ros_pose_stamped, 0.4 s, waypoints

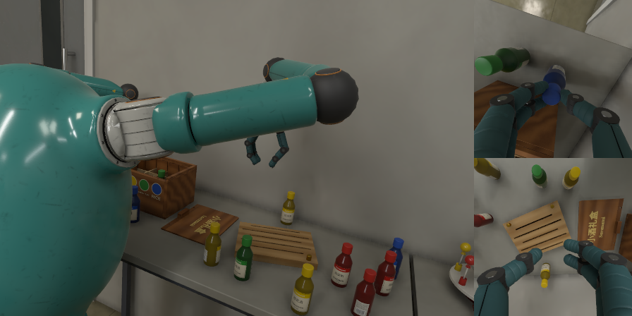R 393 -344 272, 0 0 -100, -1 100 0, 28, tips 0 -23 145, 12 22 146, -12 22 147. L 527 258 116, -10 -5 -99, 96 26 -11, 13, tips 0 16 146, 12 -14 148, -12 -14 148. Base. Camera -456 -618 541, 88 37 -29, 42 -90 12
right_pose: {position: {x: 0.3934, y: -0.3438, z: 0.2725}, orientation: {x: -0.004, y: 1.000, z: 0.002, w: 0.001}}
right_gripper: {position: 0.0283}
right_thumb: {thumb_x: 0.0000, thumb_y: -0.0233, thumb_z: 0.1452}
right_index: {index_x: 0.0115, index_y: 0.0222, index_z: 0.1462}
right_middle: {middle_x: -0.0115, middle_y: 0.0221, middle_z: 0.1465}
left_pose: {position: {x: 0.5268, y: 0.2578, z: 0.1157}, orientation: {x: -0.607, y: -0.793, z: 0.050, w: 0.024}}
left_gripper: {position: 0.0131}
left_thumb: {thumb_x: 0.0000, thumb_y: 0.0161, thumb_z: 0.1464}
left_index: {index_x: 0.0115, index_y: -0.0141, index_z: 0.1478}
left_middle: {middle_x: -0.0115, middle_y: -0.0140, middle_z: 0.1479}
base: {forward: 0.0000, left: 0.0000, turn_left: 0.000}

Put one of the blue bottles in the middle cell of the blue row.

right_pose: {position: {x: 0.3933, y: -0.3435, z: 0.2726}, orientation: {x: -0.004, y: 1.000, z: 0.002, w: 0.001}}
right_gripper: {position: 0.0285}
right_thumb: {thumb_x: 0.0000, thumb_y: -0.0234, thumb_z: 0.1452}
right_index: {index_x: 0.0115, index_y: 0.0224, index_z: 0.1461}
right_middle: {middle_x: -0.0115, middle_y: 0.0222, middle_z: 0.1465}
left_pose: {position: {x: 0.5269, y: 0.2582, z: 0.1212}, orientation: {x: -0.607, y: -0.793, z: 0.050, w: 0.024}}
left_gripper: {position: 0.0000}
left_thumb: {thumb_x: 0.0000, thumb_y: 0.0005, thumb_z: 0.1385}
left_index: {index_x: 0.0115, index_y: -0.0024, index_z: 0.1417}
left_middle: {middle_x: -0.0115, middle_y: -0.0019, middle_z: 0.1418}
